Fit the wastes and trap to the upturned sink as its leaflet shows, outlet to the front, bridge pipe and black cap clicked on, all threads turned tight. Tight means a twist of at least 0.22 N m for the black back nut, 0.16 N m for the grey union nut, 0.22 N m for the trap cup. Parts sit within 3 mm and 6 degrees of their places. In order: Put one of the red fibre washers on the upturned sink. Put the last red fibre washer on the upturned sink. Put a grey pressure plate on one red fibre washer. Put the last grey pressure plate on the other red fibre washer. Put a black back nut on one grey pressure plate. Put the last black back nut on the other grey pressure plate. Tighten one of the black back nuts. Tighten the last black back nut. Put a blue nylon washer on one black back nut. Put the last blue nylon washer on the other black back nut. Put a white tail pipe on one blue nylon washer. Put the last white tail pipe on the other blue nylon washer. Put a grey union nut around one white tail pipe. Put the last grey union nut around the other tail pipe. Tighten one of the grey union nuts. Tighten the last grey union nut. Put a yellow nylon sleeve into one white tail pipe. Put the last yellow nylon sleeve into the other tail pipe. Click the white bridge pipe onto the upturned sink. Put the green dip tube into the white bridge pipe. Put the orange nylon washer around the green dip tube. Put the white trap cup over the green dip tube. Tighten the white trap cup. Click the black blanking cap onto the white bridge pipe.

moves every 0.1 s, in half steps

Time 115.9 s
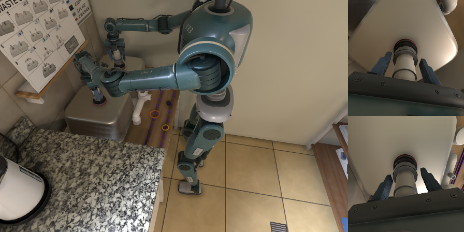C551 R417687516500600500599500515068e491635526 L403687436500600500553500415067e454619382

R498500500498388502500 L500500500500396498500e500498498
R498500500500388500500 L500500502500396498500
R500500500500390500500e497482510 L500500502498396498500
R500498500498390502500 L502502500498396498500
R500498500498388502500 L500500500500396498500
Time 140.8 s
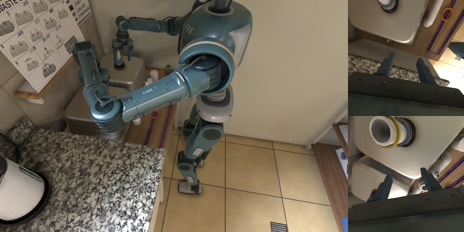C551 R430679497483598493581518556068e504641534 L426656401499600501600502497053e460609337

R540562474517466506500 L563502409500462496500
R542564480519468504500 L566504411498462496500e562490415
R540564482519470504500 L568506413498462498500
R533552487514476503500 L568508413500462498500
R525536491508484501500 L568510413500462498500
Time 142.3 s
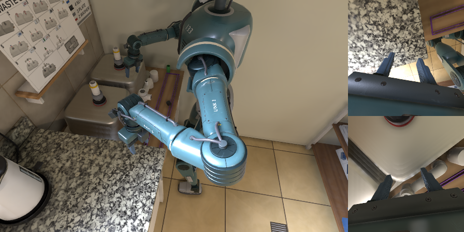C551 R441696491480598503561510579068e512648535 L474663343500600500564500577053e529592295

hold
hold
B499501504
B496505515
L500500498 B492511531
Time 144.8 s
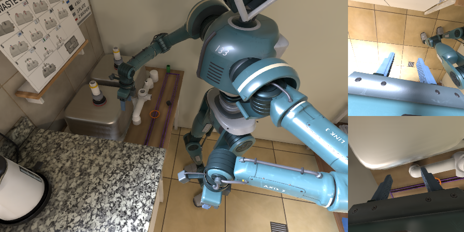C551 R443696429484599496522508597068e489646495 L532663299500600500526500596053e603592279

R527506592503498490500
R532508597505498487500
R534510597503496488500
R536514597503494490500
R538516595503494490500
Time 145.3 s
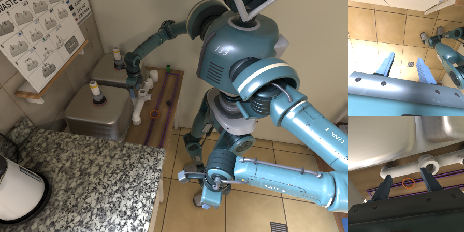C551 R452699455495600498518503598068e499636514 L532663299500600500526500596053e603592279

R535516587503496490500
R527514566503498492500
R518510544502498496500
R510504523502498498500
hold
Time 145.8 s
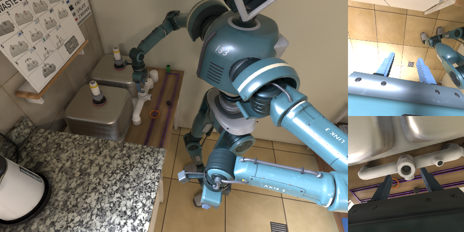C551 R458702468500600500516500599068e506627523 L532663299500600500526500596053e603592279

hold
hold
R502512500
R504524500
R504536498
R502542498
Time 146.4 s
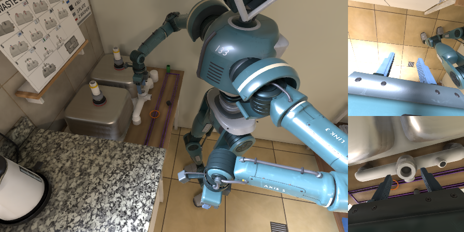C551 R458707468500600500516500599068e506629522 L532663299500600500526500596053e603592279

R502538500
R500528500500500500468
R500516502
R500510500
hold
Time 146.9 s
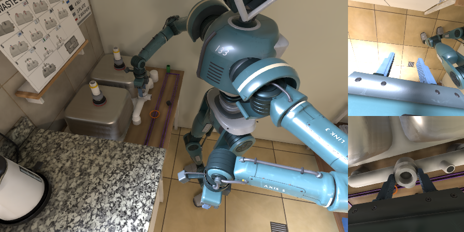C551 R458713468500600500516500599050e506633520 L532663299500600500526500596053e603592279

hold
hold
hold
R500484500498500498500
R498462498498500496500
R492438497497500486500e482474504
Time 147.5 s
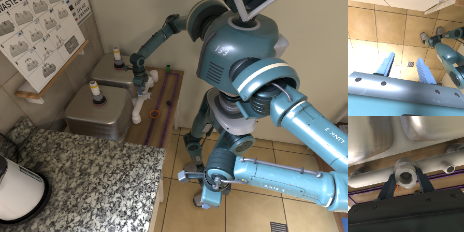C551 R458708468503600499516500599050e506631521 L532663299500600500526500596053e603592279

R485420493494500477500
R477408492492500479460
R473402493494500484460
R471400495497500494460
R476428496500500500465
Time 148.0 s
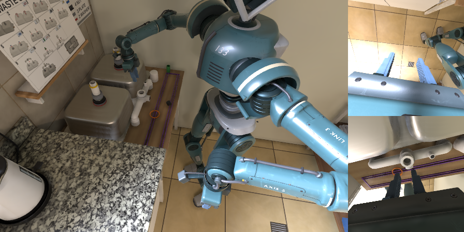C551 R451683466515599495516503599021e499625520 L532663299500600500526500596053e603592279

R490470499
hold
R500502500
R500500500500500500540
R502508500500500504540
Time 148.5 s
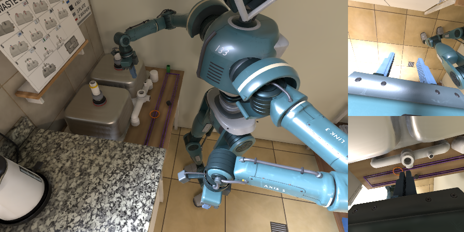C551 R451681466515599495516502599008e498625520 L532663299500600500526500596053e603592279

R506522499503500508540
R510542501505500514540
R514558501506500518540
R518566500506500518538
R520566500504500516500
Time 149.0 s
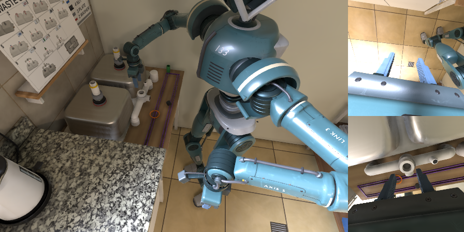C551 R454695466502600499516500599053e502626522 L532663299500600500526500596053e603592279

R518554500
R512538501
R506520501
hold
R500500500502500500500
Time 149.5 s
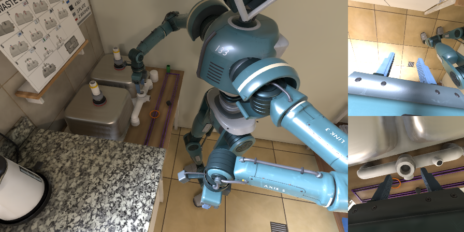C551 R457702466500600500516501599068e504628522 L532663299500600500526500596053e603592279

hold
hold
R500510500
R500524498
R502536498
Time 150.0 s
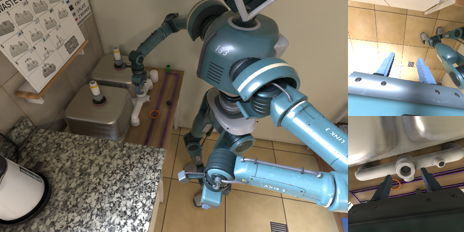C551 R457705466500600500516500599068e504629521 L532663299500600500526500596053e603592279

R500542500
R500536500
R502528500500498500468
R500516500
R500510500
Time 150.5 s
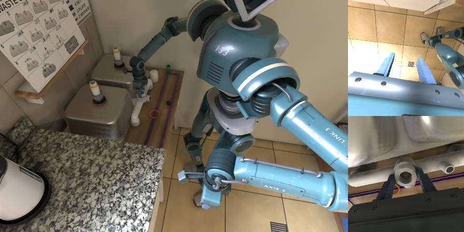C551 R457713466500600500515500599050e504634519 L532663299500600500526500596053e603592279

hold
hold
hold
R500484500500502498490
R500462500499502494490
R492432497497500488490
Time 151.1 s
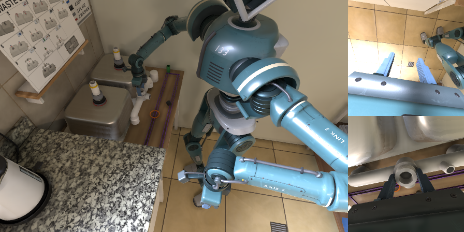C551 R457708466503600500516500599049e504632520 L532663299500600500526500596053e603592279

R488412497496500480500
R482402498496500482500
R478398500497500488500
R474398501500500496500
R468402501500500504500
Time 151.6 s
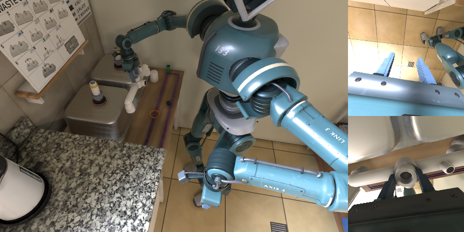C551 R451681466513599498516500599049e499626519 L532663299500600500526500596053e603592279

R462404502501500510500
R460404502501500514500
R456406504502500516500
R450408505502500516500
R442412508502500516500e471476487
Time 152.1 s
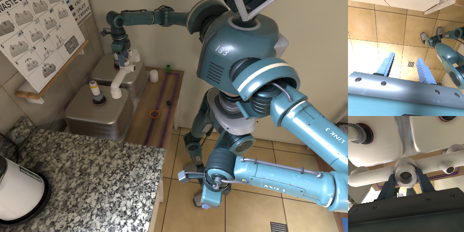C551 R439656467500600499516501599049e493621518 L532663299500600500526500596053e603592279

R437418510501500514500e469466487
R429426517501500510500e464462481
R422440520501500506500e459462474
R418466526500500500500e459468468
R420488528499500494500e458478460
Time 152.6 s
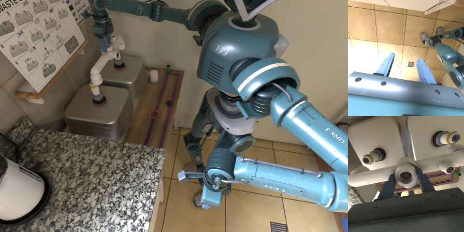C551 R418640473495600500516501599049e483611511 L532663299500600500526500596053e603592279

R436504526499500492500
R458510518499500492500
R481510510
R494504503
hold
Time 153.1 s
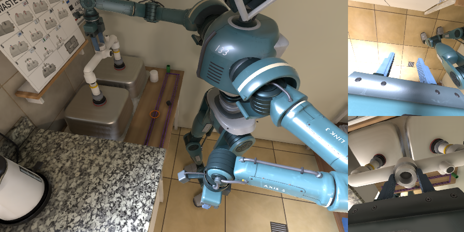C551 R410642476500600500516500599049e477610505 L532663299500600500526500596053e603592279

hold
R500510500
R498518502500498500500
R500522502
R500524502
R500528500
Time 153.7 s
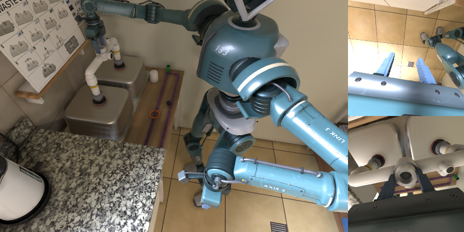C551 R410647476500600500515501599049e477611505 L532663299500600500526500596053e603592279

R500530500
R500526500
R500518500
R500508498
hold
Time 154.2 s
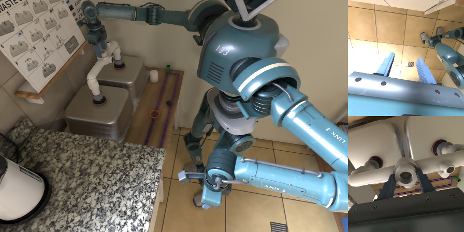C551 R410652476500600501515499599049e478613505 L532663299500600500526500596053e603592279

hold
R500514498
R500522498
R500530498
R500538500
hold
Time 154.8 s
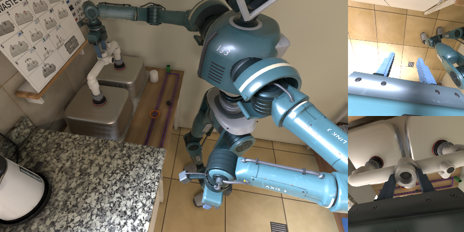C551 R410652476498600500515500599050e478614506 L533663299499600500526500596053e603591279

R498536500
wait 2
R498524500
R498514500
R498504498
R498496498
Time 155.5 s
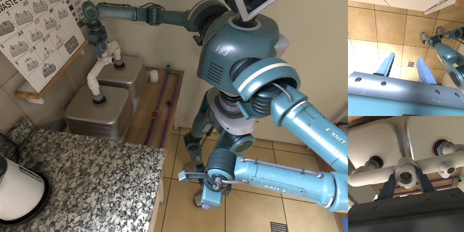C551 R410652476500600500515500599049e478614506 L532663299500600500526500596053e603592279

R498494498
hold
hold
R498496500500500500517
hold
R500496498
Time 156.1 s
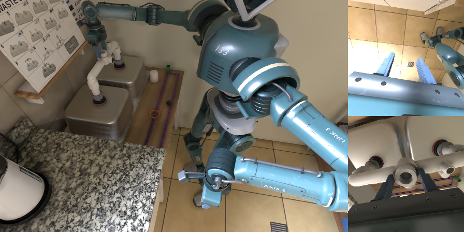C551 R410652476500600500515500599063e478614505 L532663299500600500526500596053e603592279

hold
R500490500
R500470500
R506452503500506500500
R517444512500516500500e508472517
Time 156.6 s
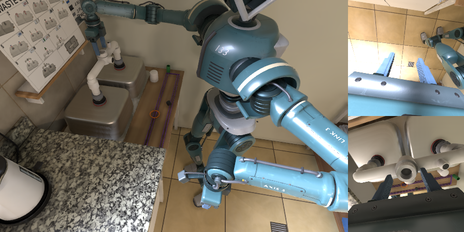C551 R411646476500600500517500599066e477612505 L532663299500600500526500596053e603592279

R537460528502524500500e526468540
R559490544502530498500
R572520555500534496500
R574540559500536496500
R574554557502538496500
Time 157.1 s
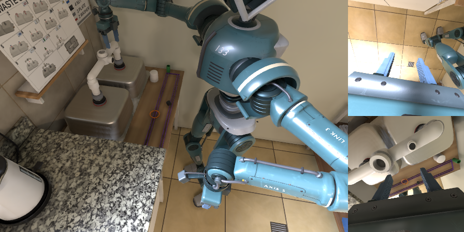C551 R426645488501600500544499590066e491607520 L532663299500600500526500596053e603592279

R570560555501536494500
R568564556501536494500
R566566554501534494500
R564568554503534494500
R562570554505534493500
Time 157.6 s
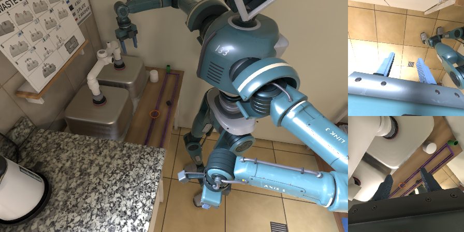C551 R444663503507600501571495571066e510600531 L532663299500600500526500596053e603592279

R562572554505532493478
R559574552505532493500
R557574553506532495500
R555574553508530497500
R558574555508530499500
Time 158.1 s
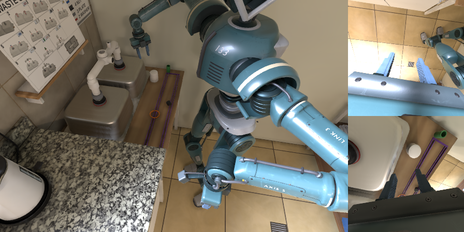C551 R460683517512599503588488546044e518594533 L532663299500600500526500596053e603592279

R558576555508530501500
R558574557510528501500
R556572557512526503500
R558568559513526505500
R562566560513526509500
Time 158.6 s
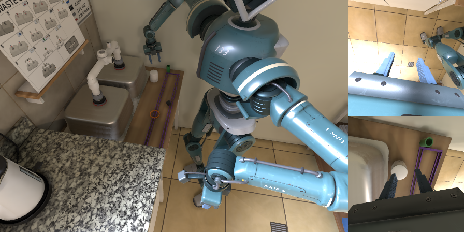C551 R475702531512599508596486522044e519592534 L532663299500600500526500596053e603592279

R564558560513524511500
R566548558511522513500
R559534550511520513500
R546522538509514511500
R530512523505508508500
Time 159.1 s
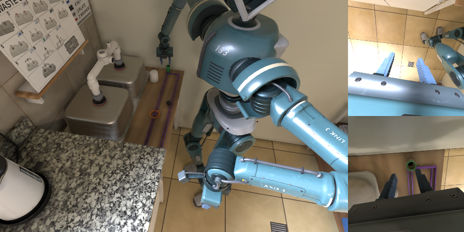C551 R492715546504598517600496499044e519592534 L532663299500600500526500596053e603592279

hold
hold
hold
hold
R504510498498500500500
R508522497496500500500
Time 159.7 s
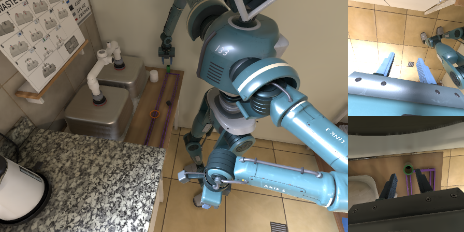C551 R494716547503598517600498498044e519592534 L532663299500600500526500596053e603592279

R508536501496500500500
R507540505
R505536506
R500526504500500500469
R500516502
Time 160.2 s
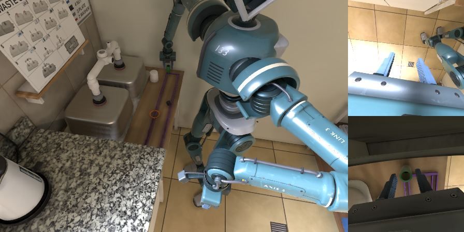C551 R496725548503599516600498498044e517599533 L532663299500600500526500596053e603592279

R500510502
hold
hold
hold
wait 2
R500482496
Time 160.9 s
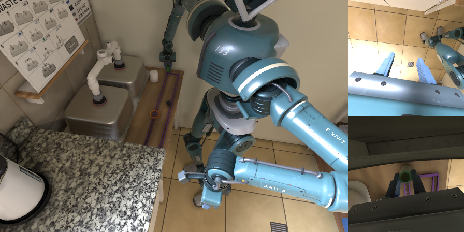C551 R496726548503599515600498498026e516600533 L532663299500600500526500596053e603592279

R497464492
R481454488501500494500
R462454480503500486500
R443450471504500480500
R428446463502500478500
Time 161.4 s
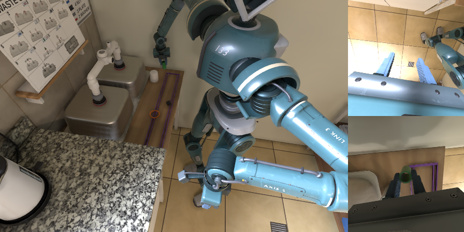C551 R486713543513597518599487498026e518595533 L532663299500600500526500596053e603592279

R421442458500500482500
R423438455499500488500
R427436453497500494500
R429432451494500497500
R432430446492498501500
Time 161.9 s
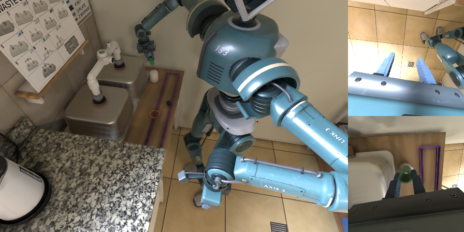C551 R465695531521597515598479499026e515598533 L532663299500600500526500596053e603592279

R436428446490498505500
R440426446491498509500
R442424443489498511500
R444420441489496513500
R448420441489496513500
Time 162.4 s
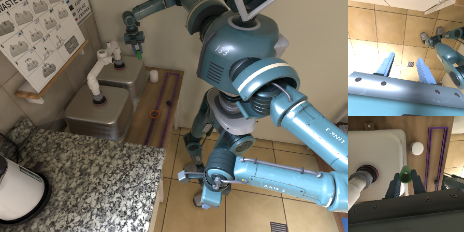C551 R449674515510599507599489504026e513599532 L532663299500600500526500596053e603592279

R450420441489498513500
R452418438489498513500
R453418436491496513500
R453418436491498513500
R453422436493498511500e458518482
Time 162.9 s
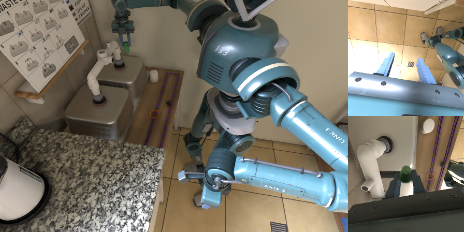C551 R437652498498600499600502506026e508602530 L532663299500600500526500596053e603592279

R451426434495496509500e443516471
R443434433496496504500
R435444434498496502500
R426464441502498498500
R421482452504498496500
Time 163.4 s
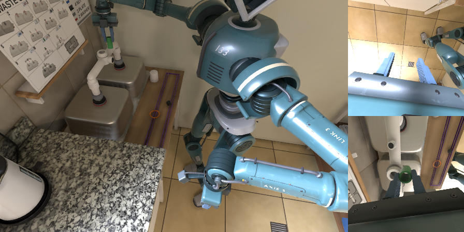C551 R419637481497600497600503509026e487607517 L532663299500600500526500596053e603592279

R432498465505496493500
R452508481506498495500
R475508492
hold
R500500502500500500500
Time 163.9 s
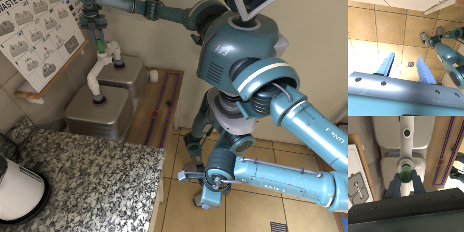C551 R411637478499600500599501510026e476607505 L532663299500600500526500596053e603592279

R500500502
hold
hold
R500502498506498501500
R499502494512500503500
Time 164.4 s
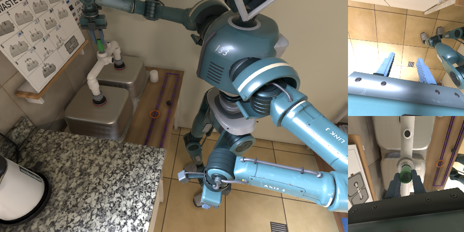C551 R410637477499600503599501511026e476607505 L532663299500600500526500596053e603592279

R497500492518500502500e493486493
R497502492522500502500e491480491
R499506494518500502500e493488493
R500514496510500501500
R500524498
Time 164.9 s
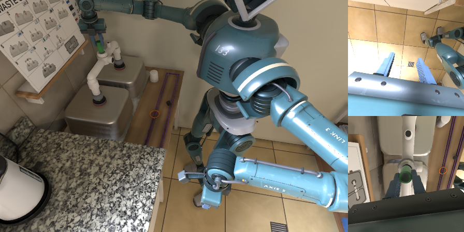C551 R410639476497599517599501510026e475605503 L532663299500600500526500596053e603592279

R500530500
R500528500
R500520500
R500510500
hold
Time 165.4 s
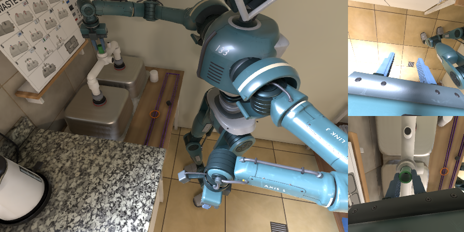C551 R410644476497598517599501510026e475607503 L532663299500600500526500596053e603592279

hold
R498504500500500500516
hold
hold
hold
R502496500
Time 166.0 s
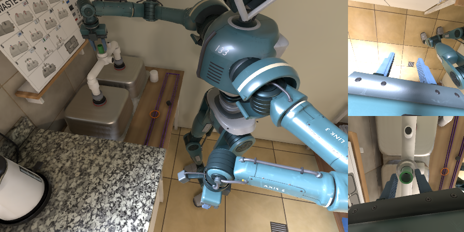C551 R410645476497598517599501510042e475607503 L532663299500600500526500596053e603592279

R502478496
R501458492
R500442484499498508500e498478500
R506440475496494519500e510466519
R518464460494492525500
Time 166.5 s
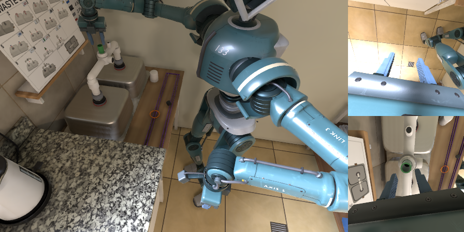C551 R411634472490598516599508513042e475602504 L532663299500600500526500596053e603592279

R533500448495490529500
R542534442495488529500
R551558445495488527500
R553574450494488523500
R554580456496488517500
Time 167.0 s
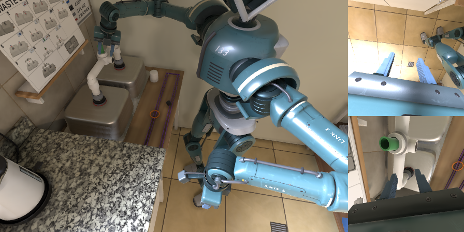C551 R422643458465593509592533522042e484607514 L532663299500600500526500596053e603592279

R556584460495488511500
R557586464496488504500
R555588470498488498500
R558590474497488494532
R560590478497488492500
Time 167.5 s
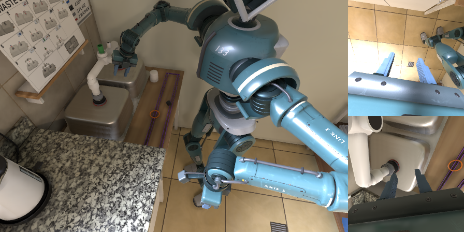C551 R438667449461592501588537531043e489614517 L532663299500600500526500596053e603592279

R561590482497488488500
R561590484499488486500
R563592486500488482500
R563592488500488480500
R563594492502488480500e501528488
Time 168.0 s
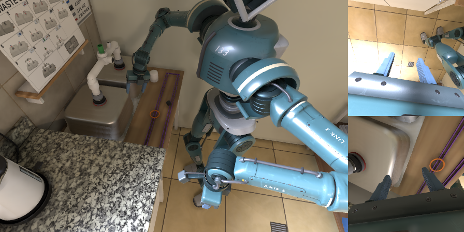C551 R455691445475597497588524540074e492622516 L532663299500600500526500596053e603592279

R566594495502488478500
R564590496502490478500
R562586498504490478500
R558580498504490480500
R548564497505492485500
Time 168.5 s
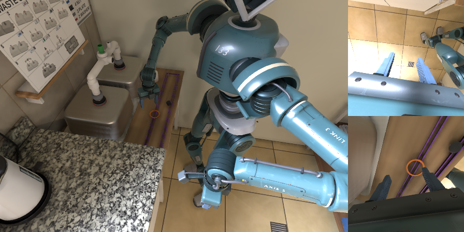C551 R471716443495600498587505550074e492632512 L532663299500600500526500596053e603592279

R536544496503494490500
R518520498501496494500
R504506500
hold
hold
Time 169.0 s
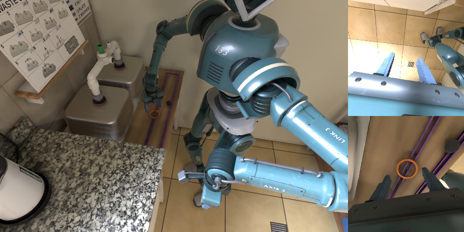C551 R476722443500600500585500553074e492635509 L532663299500600500526500596053e603592279

R502510498
R504522498
R506534497e497512488
R506540497
R502536498
